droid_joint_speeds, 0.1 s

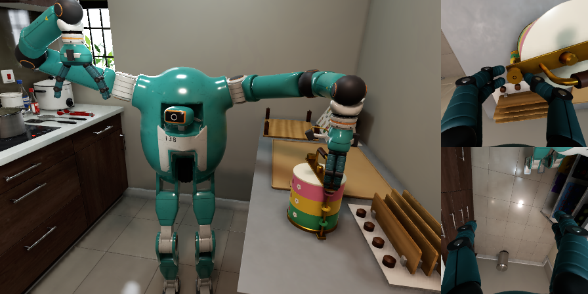R joints 109 95 -56 119 128 -113 -31, 288 -301 357, 0 0 -100, 0 100 0, 126, tips 0 -75 146, 12 74 147, -12 74 147. L joints 95 68 -79 60 -80 94 165, 561 417 187, 0 1 -100, -89 46 0, 31, tips 0 25 146, 12 -24 146, -12 -23 147. Torso joints 482. Base. Camera 1173 67 519, -93 8 -36, 7 100 3

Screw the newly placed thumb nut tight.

[0.00, 0.00, 0.00, 0.00, 0.00, 0.00, 0.00, 0.00, 0.000, 0.000, 0.000, 0.000, 0.000, 0.000, 0.000, 0.000, 0.000, 0.00, 0.00, 0.00, 0.00, 0.00, 0.00, 0.00, 0.80, 0.000, -0.056, -0.001, 0.000, 0.053, 0.000, 0.000, 0.052, 0.000, 0.000, 0.000, 0.000, 0.00]
